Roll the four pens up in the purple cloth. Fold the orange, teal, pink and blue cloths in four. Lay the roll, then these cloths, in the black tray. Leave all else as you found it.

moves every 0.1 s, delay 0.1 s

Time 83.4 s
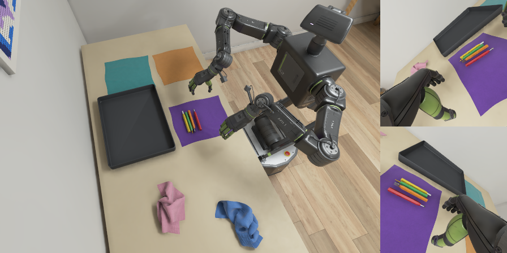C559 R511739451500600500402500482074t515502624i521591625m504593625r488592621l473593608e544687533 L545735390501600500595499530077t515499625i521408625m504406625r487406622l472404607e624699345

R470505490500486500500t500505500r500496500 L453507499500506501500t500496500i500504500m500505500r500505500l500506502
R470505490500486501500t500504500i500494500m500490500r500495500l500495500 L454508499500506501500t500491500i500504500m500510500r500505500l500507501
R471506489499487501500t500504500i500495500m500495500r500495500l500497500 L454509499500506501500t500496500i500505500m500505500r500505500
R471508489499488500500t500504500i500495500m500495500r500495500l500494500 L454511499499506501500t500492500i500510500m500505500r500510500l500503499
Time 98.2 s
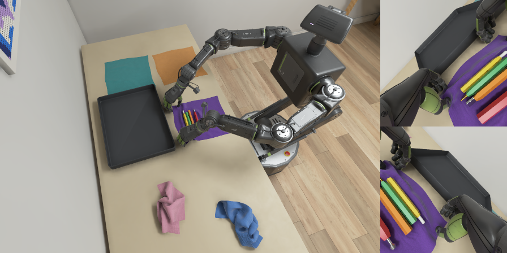C559 R476759439500600500418500443032t515524624i521570626m504570625r488570622l472572609e541705516 L495760391498600499599502511024t515471623i521433625m504431625r487432622l472430609e594713370

Rt500498500i500498499r500496500l500496500 Lt500503501i500499500r500503500l500503500
Rt500504500i500495499m500499500r500493500l500493500 L502502501t501496500i500503500m500501500r500506500l500506500
R500503500t501510498i500493498m500498499 Lt501491499i500505499m500502500
Rt501515496i499492498m500496499 Lt502486497i500507498m500504499
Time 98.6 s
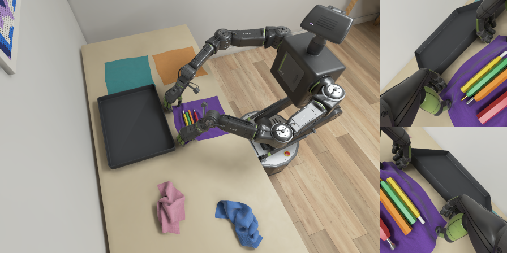C559 R476759439500600500418500443030t515524624i521568625m504570625r488567622l472569609e541705516 L496760391499600499599501511029t514474624i521431625m504430625r487432622l472430609e594713370

Rt501514496i499493498m500496499r500498500l500498500 Lt501489497r500502500l500502500
Rt499493502i500505501m500500501r500505500l500505500 Lt500497499i500502500m500502500r500502500l500502500
Rr500505500 Lt499503501i500499501
Rt499489503m500503502 Lt499506502
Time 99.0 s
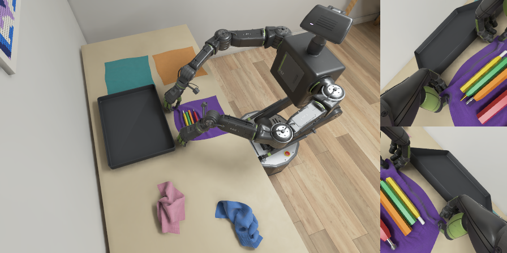C559 R476760439500600500418500443012t516536621i520561623m504566624r488564622l472566609e541705515 L495761391499600499599501512011t516462621i521437623m504433624r487436622l472434609e594713370

Rt500496501i500503501m500502501r500497500l500497500 Lr500501500l500501500
Rt500502500i500498500m500499500r500494500l500494500 Lr500502500l500502500
Rt501508498i500495499m500498499r500495500 Lt500501501
R500502500t501516496i500491498m500496499 L502501500t501496500i500502500m500502500
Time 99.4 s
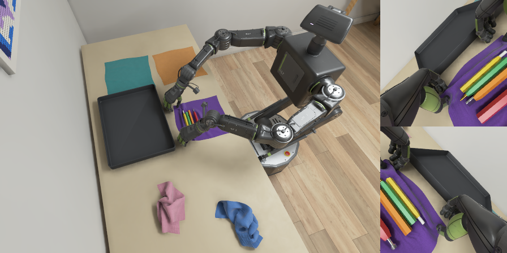C559 R476759439500600500418500443024t515529624i521568625m504567625r488565622l472567609e541705515 L496761391498600499599502512015t515466623i521437624m504433625r488438622l472436609e594713370

Rt502523492i499488497m500494498r500499500 Lt501491497i500505499m500503499
Rt502517494r500499500 Lm500504499
Rt500503499i500497499m500497500r500498500l500498500 Lt500496499i500503500r500501500l500501500
R501500501t500500501i500497500m500498501r500497500l500497500 Lt500495499i500503500m500503500
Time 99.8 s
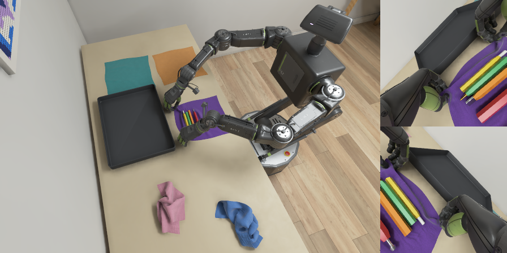C559 R476760439500600500418500443000t516548618i520558623m504562623r488563622l472565609e541706515 L496761391499600500599502511005t516459621i521441623m504436624r488439622l472437609e594713370

R500500500t500499501i500498500r500497500l500497500 Lt500494499i500504500r500502500
Rt500499501r500497500l501497500 Lt500495499m500502500r500502500l500502500
Rt500497502r500497500l501497500 Lt500499500i500502500r500503500l500503500
Rt500495503i500501501 Lt500502501i500501500l500503500
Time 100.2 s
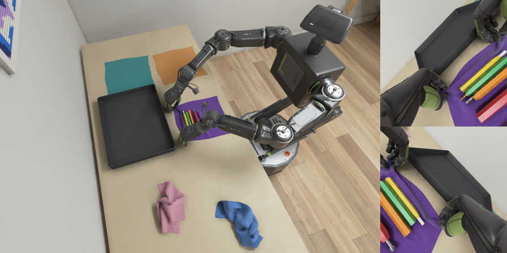C559 R475760438500600500418500443000t516546620i520557623m504559624r488559622l472561609e541706515 L496761391498600499599502511001t516456621i521442624m504439624r488441622l472438609e594713370

Rt500494502i500502501m500501501 Lt500503501r500502500
Rt500494502r500499500l500499500 Lt500504502i500499501m500500501l500501500
Ri501503501r500499500 Lt500505502m500499501r500501500
Rt499488503i501506502m500503502r500506500l500506500 Li500498501l500501500
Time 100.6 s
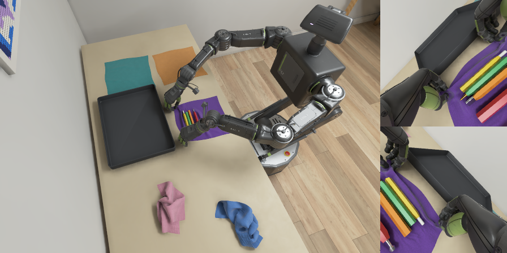C559 R475760438500600500418500443001t516542622i520557624m504559624r488557622l473559609e541706515 L496761391498600499599502511003t516459622i521443624m504440624r488443622l472441609e594713370

Rt499487503i501506502m500504502 Lm500500501r500502500l500502500
Rt499486503i500506502
Rt499489502i500504501 Lt500503501m500501500
Rt499491502
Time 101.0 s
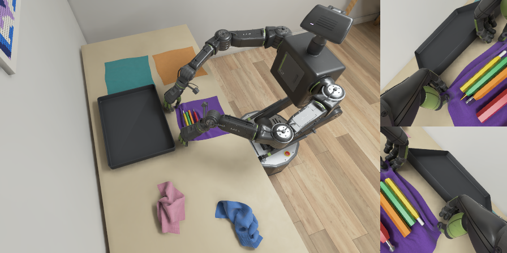C559 R475759438500600500418500443014t515533624i521562626m504562626r488563622l473565609e541705514 L496760391498600500599502511006t516461623i521443625m504439625r488445622l472443609e594713370

Rm499501500
hold
Ri500498500m500499500
Ri500498499m500500499r500501500l500501500
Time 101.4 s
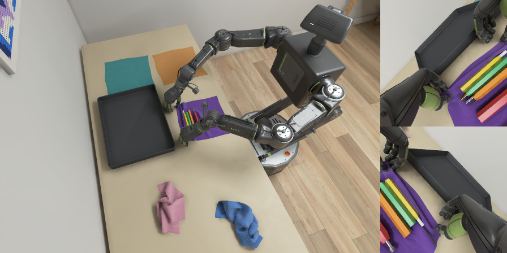C559 R475759438500600500418500443020t515529625i521565626m503564626r488563622l473565609e541705514 L496760391498600500599502511006t516462623i521442625m504440625r488445622l472443609e594713370

R501502502 Lt499503501r500498500l500498500
R501500502t500493500i500502499m500502499r500503500l500503500 L501501500i500499501m500501500r500499500l501499500
R501497502m500502500r500502500l500502500 Lt500495498i500502499m500502499l501500500
R502494501t500492499i500505500m500504500r500504500l500504500 L501500500t501488496i499506498m500504499r500501500
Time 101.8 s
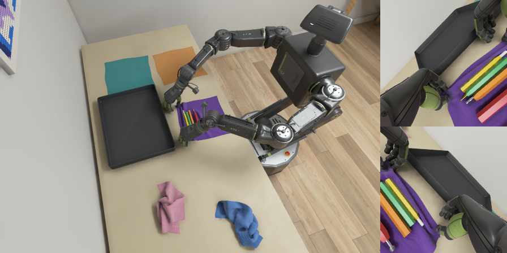C559 R475759439500600500418500443025t515524625i521565625m504565625r488565622l473567609e541705515 L496760391498600500599502511005t515462624i521443625m504441625r488444622l473442609e594713370

R503493501 L501500500t502482493i499509497m500505498l500502500
R505493502i500506500m500507500r500507500l500507500 L500499501r500501500
R506495503t500501500r500505500 Lr500501500
R507497504499500501500t500497500i500508500m500508500r500508500l500508500 Lr500501500
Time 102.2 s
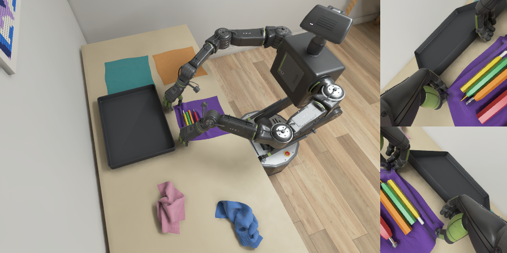C559 R477757439500600500418500443036t515520624i521571625m504571625r488572622l473574609e541704517 L495760391499600499599501512000t515457622i520444625m504444624r488445622l472444609e594713370

R508499504 Lr500501500
R508499503t500495500i500506500m500506500r500506500l500506500 Li500508497
R506499503l500503500 Lr500501500
R504499502500500501500e500496503 Le498501502
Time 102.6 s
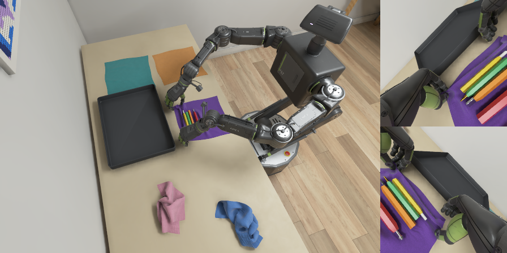C559 R480757441499600499418499443047t515516624i521578625m504578625r487578622l472580610e541704521 L495760391499600499599501512000t515457622i521444625m504444624r488446622l472444609e594713370

Le499497501
hold
hold
hold
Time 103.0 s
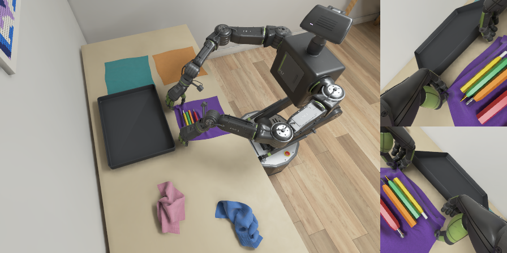C559 R480757441498600499418498443048t515515624i521578625m504579625r487579622l472581610e541702521 L495761391499600500599501512000t516457622i521444625m504444624r488447622l472444609e594712370

R501499499500501500500t500501500i500499500m500499500r500496500l500496500
R501500499499502500500t501506500i500498500r500494500l500495500
R500502498499502500500t500506500i500496500m500496500r500495500l500497500
R500504498500502501500t500505500i500496500m500495500r500495500l500496500
R501505499t500504500i500496500
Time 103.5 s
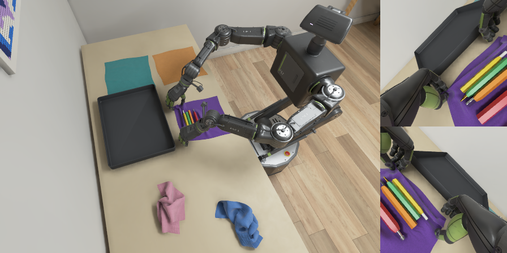C559 R480757440498600498417498445042t515519624i521576625m504577625r487574622l472576610e541703521 L495760391499600500599501511000t516457622i521444625m504444624r488447622l472444609e593712370

R501505500500501500500i500496500m500496500l500497500
R501504500t500504499i500498500m500499500r500498500l500497500
R501503500t501511498i500495500m500497500r500497500l500497500
Rt500502500i500499500m501500500r500497500l500496500
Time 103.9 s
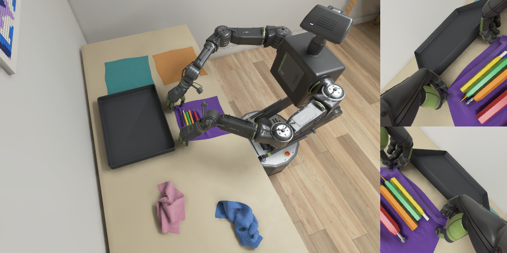C559 R480759440498600498416497446034t515523624i521572625m504572625r488571622l472573610e541704520 L496760391499600499599501512000t516457622i521444625m504444624r488447622l472444609e593712370

Rt501507499i500496500m500497500r500497500
Rt501510498i499494499m500496499r500497500l500497500
Rt501507498i500495499
R501502501t500502500m500498500r500497500l500497500
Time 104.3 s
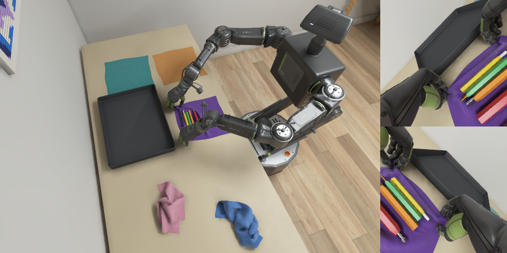C559 R479760440498600498416497446019t516534622i521566625m504569624r488566622l472569610e541704520 L495761391499600500599501511000t516457622i521444625m504444624r488447622l472444609e593712370

Rt499496501i500500501r500497500l500497500
Rt499495502i500502501
Rt499497501i500501500m500499500
Rt500503500i500498500m500498500r500499500l500498500
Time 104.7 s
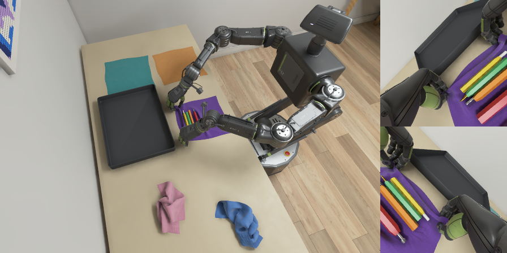C559 R479760440498600498416497446018t516533623i521565625m504568625r488563622l472566610e541704520 L496760391499600499599501511000t516457622i521444625m504444624r488447622l472444609e593712370

R502502501m500497500r500499500
Rt501509497i500495499m500497499
Rt501511496i500493498m500495499r500498500l501498500
Rt501509497r500498500
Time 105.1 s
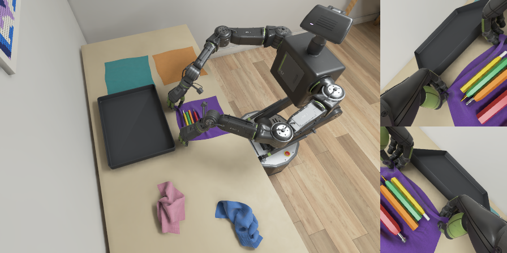C559 R480760440498600498416497446009t516538621i521561624m504564624r488562622l472564610e541704520 L495761391499600500599501511000t516457622i521444625m504444624r488447622l472444609e593712370

Rt500507498i500495499
Rt500505499m500498500r500498500l500499500
R502501502t500505499i500496500m500498500l500499500
Rt500506498i499495499m500497499r500498500l500498500
R502501501t500506498r500498500l500498500
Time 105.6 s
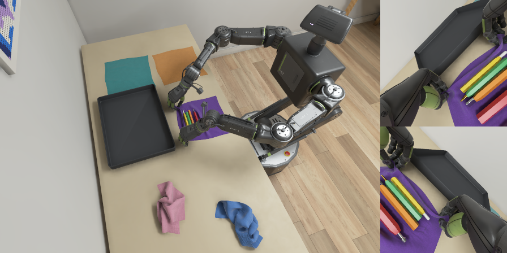C559 R480760440498600498416497446000t517544620i521558624m504561624r488560622l473562610e541704520 L495760391499600499599501511000t516457622i521444625m504444624r488447622l472444609e593712370

Rt500507497i499493498m500497499r500497500l500497500
Rt501507498r500498500
Ri500493498
R502502502t501508497m501497500
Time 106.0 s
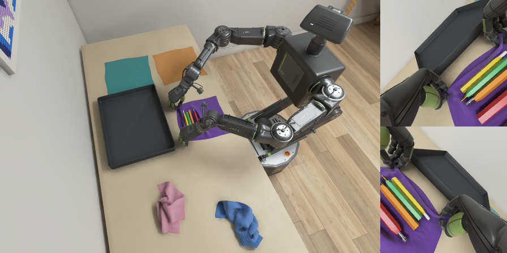C559 R480760440498600498416497446000t516544621i520558624m504559623r488557622l473559610e541704521 L495760391499600500599501511000t516457622i521444625m504444624r488447622l472444609e593712370

Rr500499500l500499500
Ri500492498
Rt501509497m500497499
Rr500499500
Ri500491497m500497499r500499500l500499500
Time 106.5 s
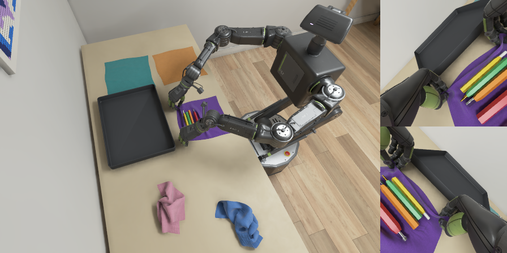C559 R480759440497600498416497446000t517544621i521558625m504558624r488554622l472557610e541704521 L495760391499600499599501511000t516457622i521444625m504444624r488447622l472444609e593712370

Rt501510496r500498500
Rm500496499l500499500
hold
Ri499490497l500499500
hold
R502501501 L501498500
R501499501t500511496 L501496500
R501496501501500499500r500499500l500499500 L502493500
R501491501501500499500 L502491500501500499500
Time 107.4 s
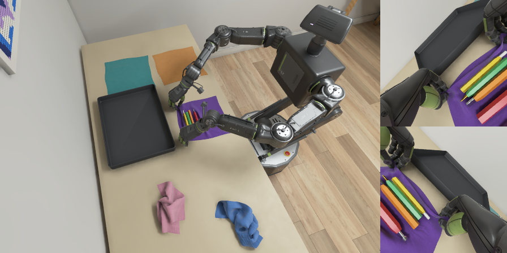C559 R480759440498600498416497446000t517544622i521558625m504557624r488554622l472556610e541704521 L496760391499600499599501512000t516457622i521444625m504444624r488447622l472444609e593711370

R501488501501500499500t501512495i499489496m500496498 L503489500
R501488501501500499500 L504489500
R501489501 L505489500
R502489501m500496499 L505490501
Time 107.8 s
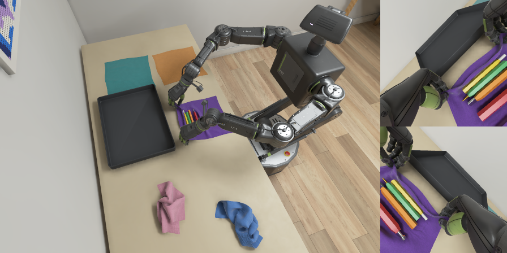C559 R480756440500600500416499446000t516545622i520559625m504556624r488553622l472555610e541702520 L496756391500600500599500511000t516457622i521444625m504444624r488447622l472444609e594710369

R503490502 L506491502
R505492503 L508492502
R507493504i500488496r500499500l500499500 L509493502
R509494504 L509494502
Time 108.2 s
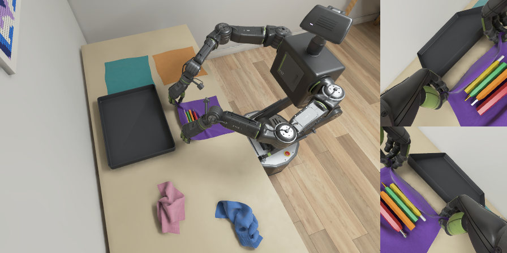C559 R481752441500600500416500446000t516545622i520559625m504555625r488553622l472555610e541700522 L499753391500600500599500511000t515457622i521444625m504444623r488447622l472444609e595708367

R509494504 L509495503
R509495504e501495507 L509495504
R510496504e501495507 L510495503
R510497504e501497507 L510496503
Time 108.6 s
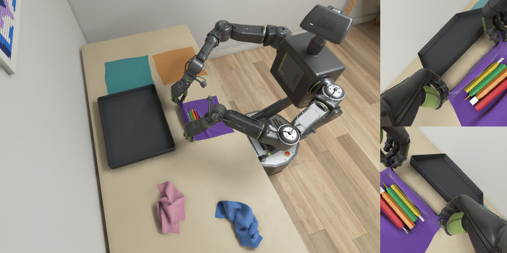C559 R485750443499600500416499446000t517544622i521558626m504555624r488552622l472554610e542698526 L503751393500600500599500512000t515457622i521444625m504444623r488447622l472444609e598707364

R509498504e501497506 L508498503
R506497503e501499505 L506498502
R504498502e500500501 L504498501
hold
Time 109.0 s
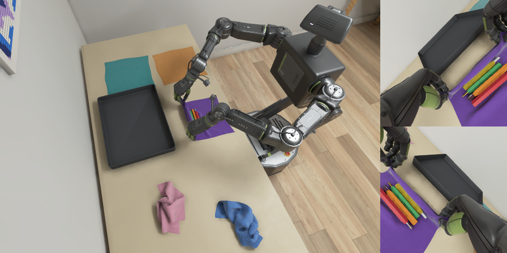C559 R488749444499600500416499446000t517544622i521558626m504555624r488552622l472554610e542697528 L506750394500600500599500512000t515457622i521444625m504444623r488447622l472444609e599707362

hold
hold
hold
hold
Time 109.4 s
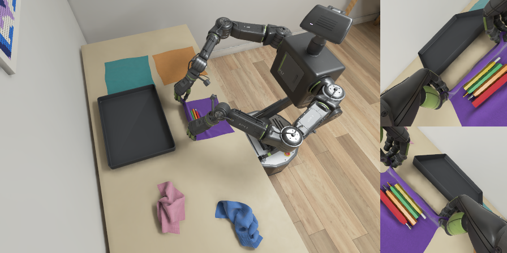C559 R488749444500600500416500446000t517544622i521558626m504555624r488552622l472554610e542697528 L506750394500600500599500512000t515457622i521444625m504444623r488447622l472444609e599707362

hold
R503499501 L503499501
R506499502 L506499502
R509498503 L509499503
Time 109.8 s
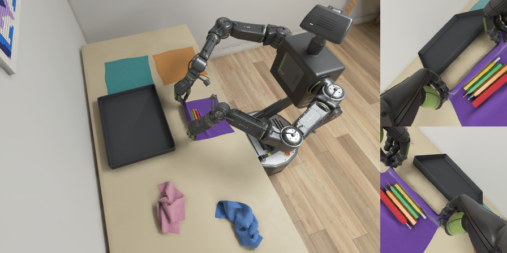C559 R489749444500600500416500446000t517544622i521558626m504555624r488552622l472554610e542697528 L506750394500600500599500512000t515457622i521444625m504444623r488447622l472444609e600707362

R510499504 L511499504
R511499505 L511499504
R512499505 L511500504
R511499504 L511500504
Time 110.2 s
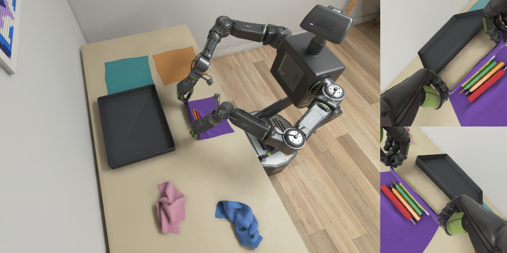C559 R493749446500600500416500446000t517544622i521558626m504555624r488552622l472554610e542696531 L510750395500600500599500512000t515457622i521444625m504444623r488447622l472444609e602707360

R511500504 L511499504
R511500504 L511499505e504496496
R511500504 L512500505
R511499504 L511500504
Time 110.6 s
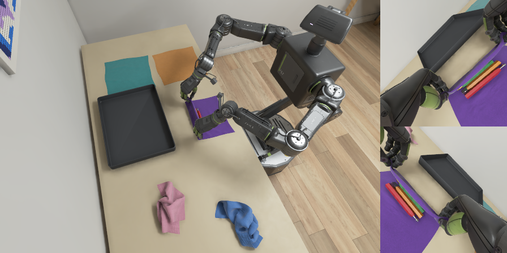C559 R498750447500600500416500446000t517544622i521558626m504555624r488552622l472554610e543697535 L515751397500600500599500512000t515457622i521444625m504444623r488447622l472444609e605707357

R511499504 L511500504
R511501504e501497505 L511501504
R511502504 L511501504
R511501504 L510502504
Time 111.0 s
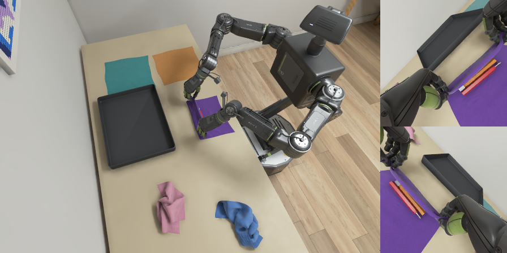C559 R502750449500600500416500446000t517544622i521558626m504555624r488552622l472554610e544696537 L519751398500600500599500512000t515457622i521444625m504444623r488447622l472444609e606707356

R511503504 L511503504
R511503504 L511502504
R510503504 L510502503
R508502503 L508502503
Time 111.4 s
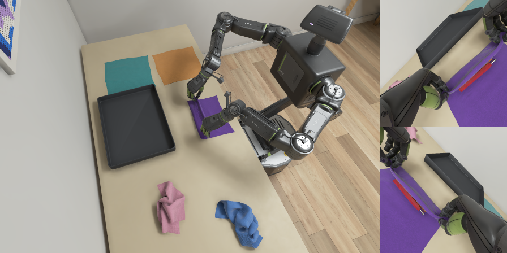C559 R506752450500600500416500446000t517544622i521558626m504555624r488552622l472554610e544696540 L524753400500600500599500512000t515457622i521444625m504444623r488447622l472444609e608707354

R506501502 L506502503
R504500502
hold
hold
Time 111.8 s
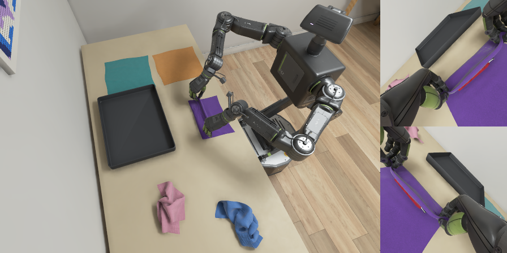C559 R508753451500600500416500446000t517544622i521558626m504555624r488552622l472554610e544697541 L526754401500600500599500512000t515457622i521444625m504444623r488447622l472444609e609708353

hold
hold
hold
hold
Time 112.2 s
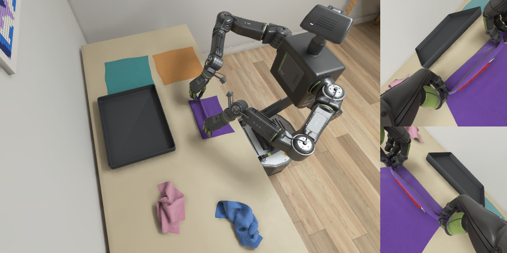C559 R508753451500600500416500446000t517544622i521558626m504555624r488552622l472554610e544697541 L526754401500600500599500512000t515457622i521444625m504444623r488447622l472444609e609708353

R501501500 L502501500
R502503500 L502503501
R503504501 L503504501
R503503501 L503503501
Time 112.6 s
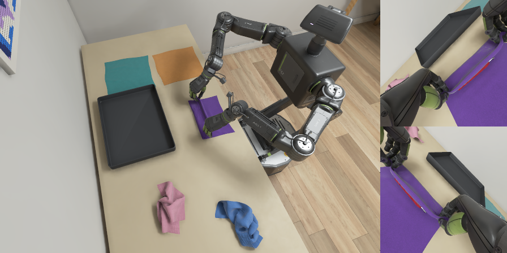C559 R509754451500600500416500446000t517544622i521558626m504555624r488552622l472554610e544697541 L526755401500600500599500512000t515457622i521444625m504444623r488447622l472444609e610708353

hold
R501500501
L500499500
hold
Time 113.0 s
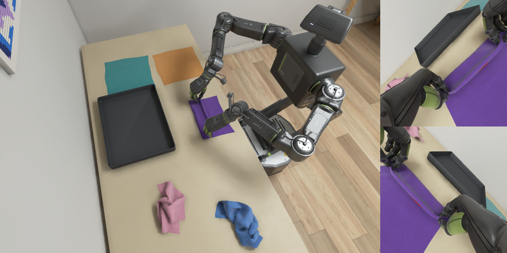C559 R509755451500600500416500446000t517544622i521558626m504555624r488552622l472554610e544698541 L527756401500600500599500512000t515457622i521444625m504444623r488447622l472444609e610709353

hold
Rt500510497i500489497 L502499500
Rt500508497i500491497m500498499 Lt501488495
R502499501t499506498i500492497m500499499r500501500l500501500 L503499500t501490496i499507498m500501500r500499500
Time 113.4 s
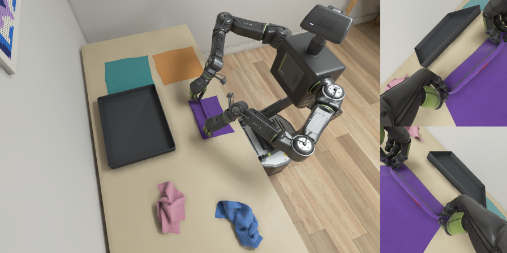C559 R509755452500600500416500446000t517544622i521558626m504555624r488552622l472554610e544698541 L527756401500600500599500512000t515457622i521444625m504444623r488447622l472444609e610709353

R503499502t499500500i499495498m500501500r500503500l500503500 L503499501t500498499i500503499m500499501r500497500l500497500
R504498502t498491502i500501500m500505501r500508500l500507500 L503499501t500508502i500497501m500496502r500493500l500494500
R504498502t498491502m500503501r500506500 L504499501m500498501r500495500l500495500
R503499502t498485502i500507500m500507501r500509500l500506500 L504499501t500514503i500492501m500493501r500492500l500493500
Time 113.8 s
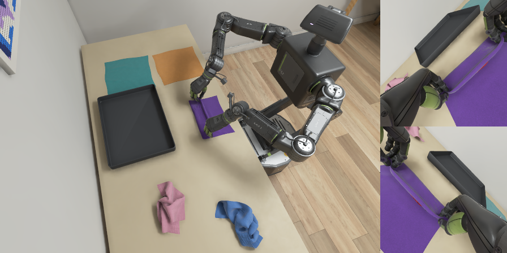C559 R510755452500600500416500446000t517542623i521558625m504557625r488555622l472557609e545698542 L528756401500600500599500512000t515458622i521444625m504443625r488444622l472442609e610709353

R503499502t499494501i500503500m500503500r500504500l500504500 L504499501t500506501i500496500m500497500r500497500l500497500
R504499501t500492500i500506500m500507500r500507500l501508500 L503499501t500508500i500493500m500493500r500493500l500493500
R504499501t500499500i500502500m500502500r500502500l500504500 L503498501t500502500i500498500m500498500r500498500l500498500
R503499502t500494500i500506500m500506500r500507500l500507500 L504498501t500506500i500494500m500494500r500493500l500493500
